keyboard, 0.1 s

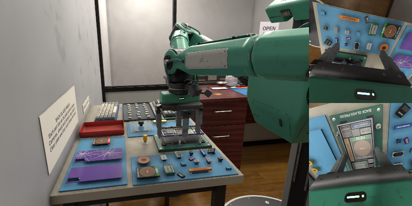R 101 319 762, -2 100 3, 15 3 -99, 75. L 71 260 605, 0 100 -1, -99 0 -15, 110. Base. Camera 377, 0 27 96, 100 1 0

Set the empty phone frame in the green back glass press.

R> f6 x5
